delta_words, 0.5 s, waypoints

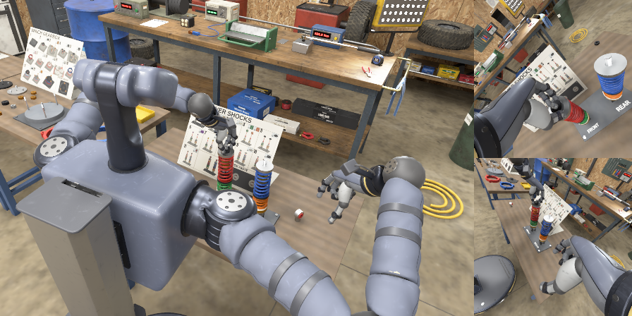R 250 564 581, -33 94 -4, -12 0 99, 48, tips 15 4 124, 15 90 125, 6 44 74, -10 40 66, -22 39 60. L -5 651 934, 0 100 0, -62 0 -78, 21, tips 22 -29 124, 24 -67 125, 4 -63 124, -10 -41 57, -22 -41 51. Base. Camera 1687, 3 60 80, 100 -5 0

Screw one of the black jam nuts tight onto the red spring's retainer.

R right 1 away 1 tipaway 0 close 1t500500500i500500500m500499500r500500500l501500499 L right 2 down 2 cw 8 close 15t490463482i497521493m502513494r500498499l500500499 B500500500
